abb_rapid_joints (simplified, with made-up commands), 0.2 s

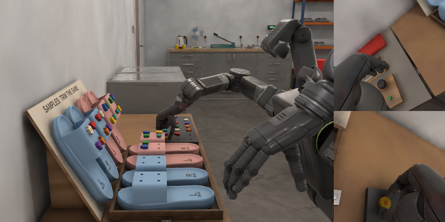R joints 142 75 -120 123 64 -77 75, 510 -363 17, 0 0 -100, 91 -42 0, 8, tips 15 30 124, 16 64 125, 7 44 66, -10 41 59, -21 40 53. L joints 136 96 -68 122 99 -102 27, 359 419 185, 0 0 -100, -100 0 0, 96, tips 15 12 123, 21 -106 124, 4 -106 125, -13 -107 122, -28 -104 102. Torso joints 105. Base. Camera 530 908 432, -2 -97 -24, -100 2 0
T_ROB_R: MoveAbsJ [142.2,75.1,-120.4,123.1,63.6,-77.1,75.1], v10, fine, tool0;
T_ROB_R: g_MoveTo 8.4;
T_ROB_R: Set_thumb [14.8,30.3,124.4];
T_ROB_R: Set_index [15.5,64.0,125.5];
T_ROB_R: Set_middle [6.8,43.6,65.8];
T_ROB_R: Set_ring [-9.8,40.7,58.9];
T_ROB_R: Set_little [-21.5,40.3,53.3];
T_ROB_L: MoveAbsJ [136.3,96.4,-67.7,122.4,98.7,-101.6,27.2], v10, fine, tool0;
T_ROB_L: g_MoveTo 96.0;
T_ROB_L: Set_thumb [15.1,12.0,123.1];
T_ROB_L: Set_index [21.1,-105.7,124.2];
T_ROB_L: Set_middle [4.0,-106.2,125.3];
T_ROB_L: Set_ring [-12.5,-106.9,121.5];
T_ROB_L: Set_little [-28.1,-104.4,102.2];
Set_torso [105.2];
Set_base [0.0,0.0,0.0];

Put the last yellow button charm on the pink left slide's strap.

T_ROB_R: MoveAbsJ [144.0,74.2,-118.2,122.9,66.7,-79.7,74.1], v150, fine, tool0;
T_ROB_R: g_MoveTo 0.0;
T_ROB_R: Set_thumb [16.1,36.3,122.2];
T_ROB_R: Set_index [16.1,57.6,123.5];
T_ROB_R: Set_middle [6.8,44.0,64.6];
T_ROB_R: Set_ring [-9.8,41.3,58.3];
T_ROB_R: Set_little [-21.3,40.8,52.7];
Set_base [-0.1,0.0,0.0];
